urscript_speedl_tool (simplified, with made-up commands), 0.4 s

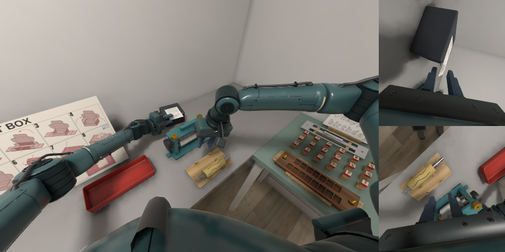R 57 402 331, -20 98 9, -96 -18 -21, 31. L -102 472 563, 63 27 73, 18 -96 21, 25. Base. Head -11 43. Camera 553, 0 68 73, 100 0 0

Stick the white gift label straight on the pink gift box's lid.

right: speedl(in_tool([0.000, 0.000, 0.000, 0.00, 0.00, 0.00]), a=5)
right: rq_move(184)
left: speedl(in_tool([0.000, 0.000, 0.000, 0.00, 0.00, 0.00]), a=5)
left: rq_move(254)
set_base([0.000, 0.000, 0.000])
set_head([0.00, 0.00])
